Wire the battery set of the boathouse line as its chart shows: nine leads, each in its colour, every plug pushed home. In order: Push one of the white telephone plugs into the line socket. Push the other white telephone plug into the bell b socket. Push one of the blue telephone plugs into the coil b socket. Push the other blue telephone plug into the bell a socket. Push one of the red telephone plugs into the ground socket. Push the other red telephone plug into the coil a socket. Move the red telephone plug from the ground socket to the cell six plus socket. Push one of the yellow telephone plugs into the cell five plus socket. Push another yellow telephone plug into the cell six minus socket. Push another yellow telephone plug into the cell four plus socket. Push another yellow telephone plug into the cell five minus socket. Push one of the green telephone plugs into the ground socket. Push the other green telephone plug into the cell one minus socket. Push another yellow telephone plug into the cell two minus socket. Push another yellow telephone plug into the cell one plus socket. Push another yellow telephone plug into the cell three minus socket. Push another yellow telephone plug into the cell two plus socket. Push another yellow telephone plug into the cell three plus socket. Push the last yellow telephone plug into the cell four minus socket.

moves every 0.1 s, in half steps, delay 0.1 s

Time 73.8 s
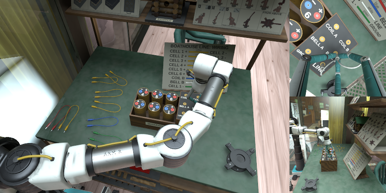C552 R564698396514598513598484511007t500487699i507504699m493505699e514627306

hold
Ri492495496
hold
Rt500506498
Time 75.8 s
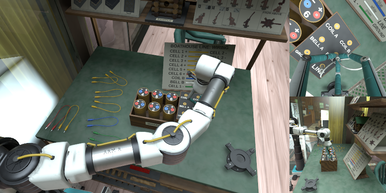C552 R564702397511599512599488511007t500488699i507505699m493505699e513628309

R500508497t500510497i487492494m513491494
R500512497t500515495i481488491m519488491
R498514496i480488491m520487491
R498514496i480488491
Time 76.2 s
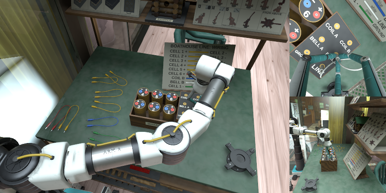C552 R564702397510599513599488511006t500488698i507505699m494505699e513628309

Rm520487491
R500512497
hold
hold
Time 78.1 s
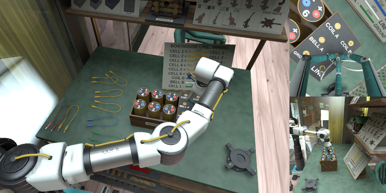C552 R564704397510599513599488511005t500489698i506506698m495506698e513629309

R504498496t500502498i495495496m504494496
R504496496t500485501i515506500m484506501
R501496496t500480502i522511501m477511502
Rt500480502i523513502m476513502
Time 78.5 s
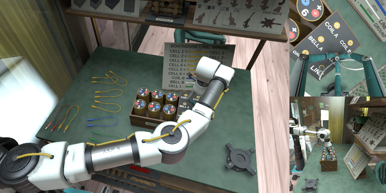C552 R565705396510599512599488511020t500480698i513507698m488507698e513629309

R493490496t500492501i511506501m483510501
R493474496i502502500m496503500
R493454499m502499500
R496434499499500499500t500501500i499500500
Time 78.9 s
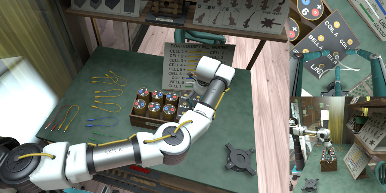C552 R565703396511599512599488511056t500467700i529517699m469518699e513629308

R496424499
R496420499497500500500
R496420499497500500500
R496420499
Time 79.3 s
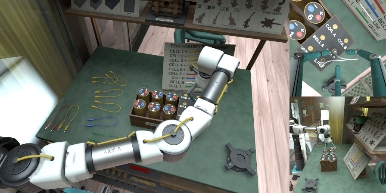C552 R565691396511599511599488511053t500467700i528517699m472516699e513625309

R496420499497500500500
R496422499496500499500
R496422499
R496422499
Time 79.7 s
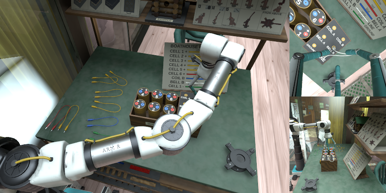C552 R565678396511599510599488511053t500467700i528517699m472516699e512621312

R496422499
R496428499499500499500
R496438499
R496460499
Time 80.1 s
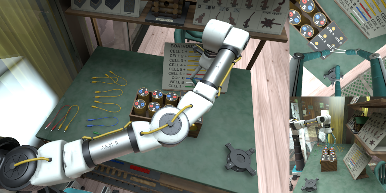C552 R565666396511599509599488511053t500467700i528517699m472516699e511617315

R496478499497500500500
R497492497
hold
hold
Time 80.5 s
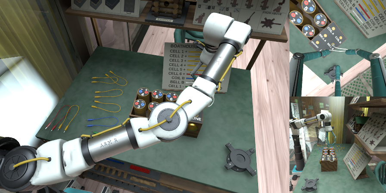C552 R565662396511599508599488511053t500467700i528517699m472516699e510614317

hold
B500497500
B499489500
B498477500
B497464501
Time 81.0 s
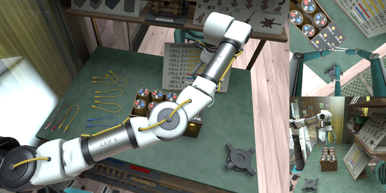C552 R566662396511599507599488512053t500467700i528517699m472516699e512614317

B496454501
B495448500
B495447500
B495449501
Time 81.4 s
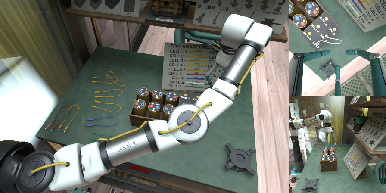C552 R583662391511599507599488512053t500467700i528517699m472516699e528614313

B495455501
B496462500
B498473500
B499485500
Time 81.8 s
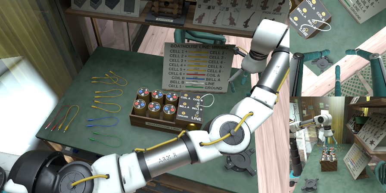C552 R603663386510599508599489512053t500467700i528517699m472516699e547614307

hold
hold
hold
hold
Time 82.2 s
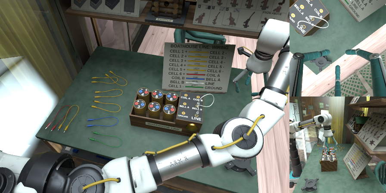C552 R605662385511599508599488512053t500467700i528517699m472516699e551614305

hold
hold
hold
hold
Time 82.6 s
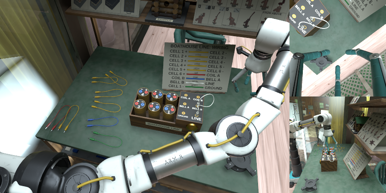C552 R605662385511599507599488512053t500467700i528517699m472516699e551614306

hold
hold
R467508497499500501500t500503500i498499500m502499500
R439518499499500504500t500509500i493496500m507496500
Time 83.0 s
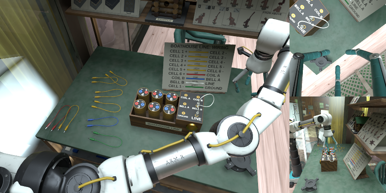C552 R605662385511599508599488512053t500467700i528517699m472516699e551614306

R400524500499500507500t500512500i490494500m510494500
R376522503499500507500t500511500i490494500m510494500
R359518504498500509500t500506500i496498500m504498500
R350516504499500510500t500503500i497498500m504498500
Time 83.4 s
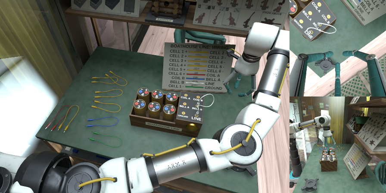C552 R593666385508599507599491512030t500480700i518511699m481511699e552618300

R347512504498500511500t500505499i495497499m505497499
R347512504498500511500t500501500i499499500m501499500
R350510504498500511500t500499500i500500501m500500501
R350512504498500511500m499501501
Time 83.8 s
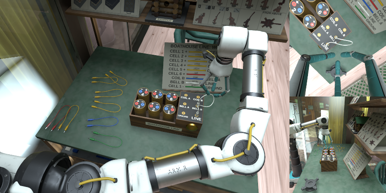C552 R568668386504600506599495512019t500485699i514508699m486508699e553620297

R350512504498500511500e498502511
R350512504498500511500
R352512505498500511500
R350512504498500511500
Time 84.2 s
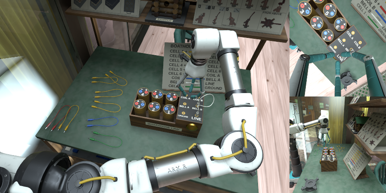C552 R543671387499600505599501512023t500483699i515509700m485509700e553621298

R350512504496500510500
R350512504496500510500
R350512504498500511500e487504547
R353512504498500511500e485504549
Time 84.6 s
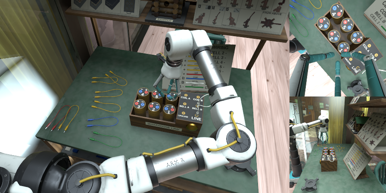C552 R518673388493600503599506512023t500483699i515509700m485509700e552622305

R351512503498500511500e483500552
R352512505498500511500
R350512504498500511500
R352512505496500510500
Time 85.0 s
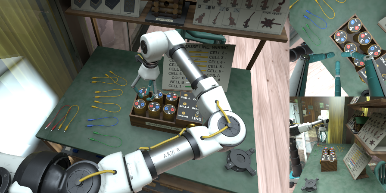C552 R493675389487599502599512511023t500483699i515509700m485509700e548622315

R350512504498500509500
R350514504499500510500
R351518503499500510500e455506573
R356526504498502511500
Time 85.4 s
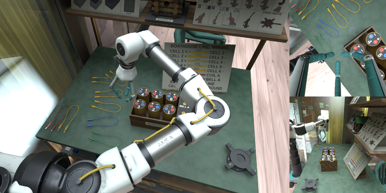C552 R468678390483598500598517511023t500483699i515509700m485509700e542623329

R361542504498500511500
R370564503498500511500
R384586502498500511500
R397602503499500510500
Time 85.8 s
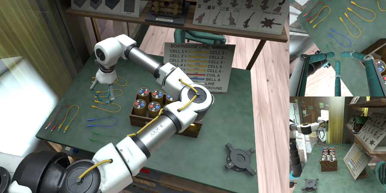C552 R445684391477597499597523511023t500483699i515509700m485509700e533626342

R405614503499500510500
R409618501499500510500e459566533
R415622501499502510500e462564527
R421624501499502510500e460568523
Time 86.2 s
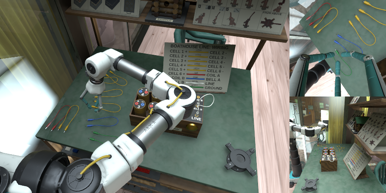C552 R428702392472596497595529510023t500483699i515509700m485509700e525636350

R438630500
R457632499
R480618498
R491594498501500501500
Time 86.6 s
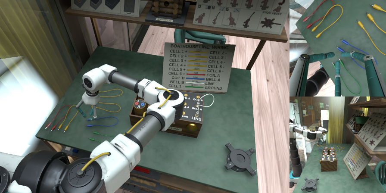C552 R417723393468595496594533509023t500483699i515509700m485509700e518647353

R499558499
hold
hold
hold
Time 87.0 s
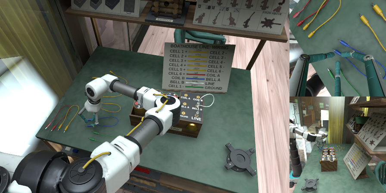C552 R416736392467594496594533510023t500483699i515509700m485509700e516654352

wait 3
R499500499
hold
hold
R489520501
R480538501
R480546501
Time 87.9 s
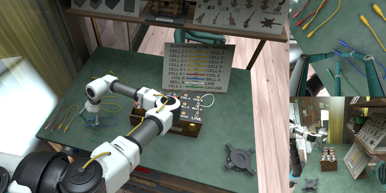C552 R416737393467594497594533509023t500483699i515509700m485509700e516654352

R486536501
R494526500
R497520497
R497514497
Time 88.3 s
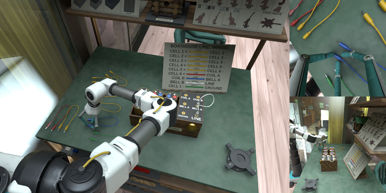C552 R414743393467594496594533509023t500483699i515509700m485509700e513658353

R494508497
R491508498
hold
R491508498
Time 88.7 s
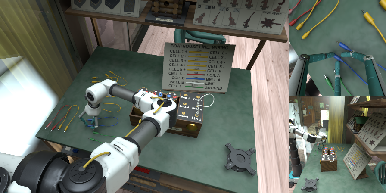C552 R413744393467594497594533509021t500483699i515508699m485508699e513658353

hold
hold
hold
Ri502501501
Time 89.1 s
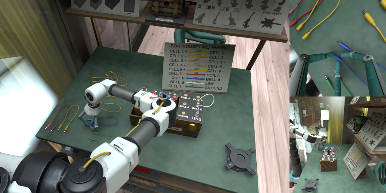C552 R413744393467594497594533509021t500483699i514508699m486508699e513658353

Rm499501501
hold
R497504497i503501501
R503490497m498501501
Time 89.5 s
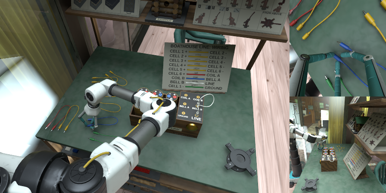C552 R413744393467594497594533509021t500483699i514508699m486508699e513658353

R510472498t500500501
R517456499
R520448499i499500500m500500499
R514460499
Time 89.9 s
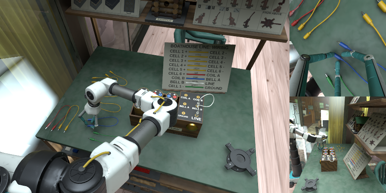C552 R414741393467594497594533509024t500482700i516509700m484509700e514657353

Rt500500499m501500500
hold
hold
hold
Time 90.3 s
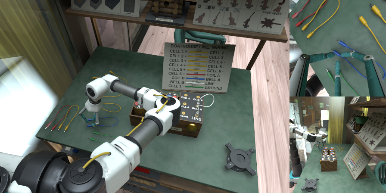C552 R416736393467594497594533509023t500483699i515509700m485509700e516654352

R488520495500496500500
R480540495
R478546494500496500500
R486536498
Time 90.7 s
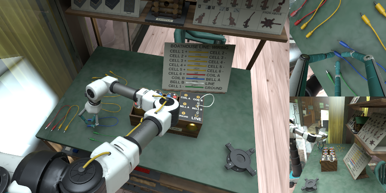C552 R415740393467594496594533511022t500483699i515509700m485509700e515656353

R494526497
R497522497
hold
R496508499
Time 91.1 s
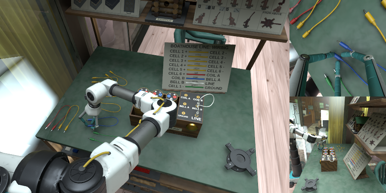C552 R414744393467594496594534511022t500482699i515509699m485508699e513658353

R493508499
R491508498
R491508498
Rt500500501
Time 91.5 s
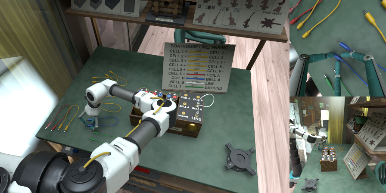C552 R413744393467594496594533511021t500483699i514509699m485508699e513659353

hold
hold
Ri502500501m499501501
hold
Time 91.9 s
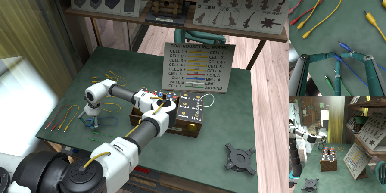C552 R413744393467594496594534511021t500483700i514509699m486508699e513659353

Rm498501501
Ri502501501
Ri503501501
hold
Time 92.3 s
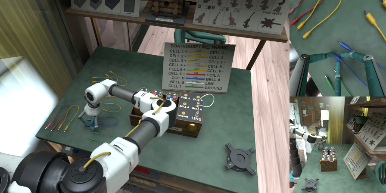C552 R413744393467594496593534511021t500483700i514508699m486509699e513659353

hold
R494508497m497501501
Ri503502501
hold
hold
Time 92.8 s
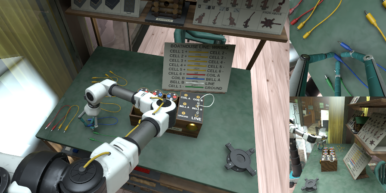C552 R413744393467594496593534511021t500482700i515508699m485509699e513659353

hold
Rt500501500
Ri496498501m503498501
Ri497498501
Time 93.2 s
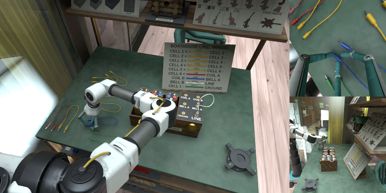C552 R413744393467594496593534511022t500482700i515509699m485509699e513659353

Ri497498501m503498501
Ri496498501m504498501
Ri495498501m505499501
Ri495499500m506499500
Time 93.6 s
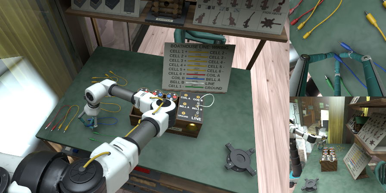C552 R413744393467594496593534511016t500482700i511505700m488506700e513659353

hold
hold
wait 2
Rt500503500i501503499
Rt500506499i502504499
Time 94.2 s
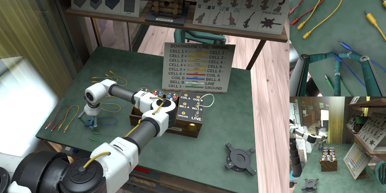C552 R413744393467594496593534511014t500482700i510504701m489505701e513659353

Rt500507499i502505499m503500500
Rt500507499i500503499
Rt500507498i498501499
R499510499i497498500
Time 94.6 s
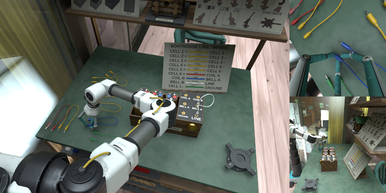C552 R412744393466594496593534511015t500485700i511509699m490506701e513659353

Ri498496500
Ri497493500m502499500
Rt500503499i498492500
Rt500502499i497492499
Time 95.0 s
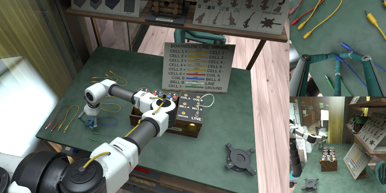C552 R412744393466594496593534511013t500486699i511505700m490506701e513659353

Ri495495498
Rt500501500i494500498
Rt500502501i495505498m501500500
hold
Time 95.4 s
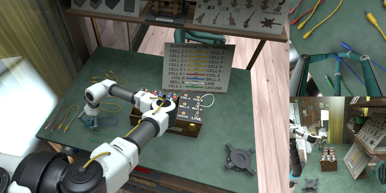C552 R413744393467594496593534511012t500484699i510502700m490505700e513659353

R491500498501500487500t500503499i492499498m507496497
R483482495503500464500t500506497i488494496m512493495
R473470494507500442500i489493496e396426587
R467462494509500427500m513494495
